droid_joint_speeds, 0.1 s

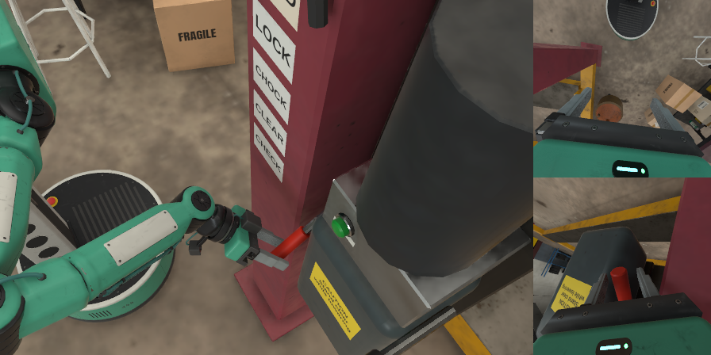R joints 45 115 -71 131 -158 54 -110, 404 -653 1066, 59 -57 -56, 37 82 -44, 54. L joints 134 12 -98 82 -48 98 -110, 501 -23 1379, 0 0 -100, 0 100 0, 110. Torso joints 690. Camera 203 -907 1969, 26 40 -88, 86 -51 2

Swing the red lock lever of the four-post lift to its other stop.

[-0.01, -0.02, 0.02, -0.01, 0.02, 0.02, -0.02, 0.84, -0.01, 0.00, 0.00, -0.01, 0.00, 0.00, -0.01, 0.00, 0.000]
